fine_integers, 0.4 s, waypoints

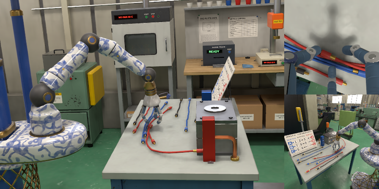R 545 259 893, 5 16 -99, -28 -94 -17, 49, tips 0 -32 146, 28 16 147, -29 18 147. Base. Camera 603 -1600 1525, -6 96 -26, 100 4 -6
54457,25909,89340,-29419,4306,-358,4947,0,-3216,14645,2771,1617,14661,-2887,1789,14695,0,0,0

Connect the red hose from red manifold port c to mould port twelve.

54287,26069,89239,-29705,3544,-349,3920,0,-2716,14645,2421,1367,14661,-2423,1337,14668,-11,-47,1
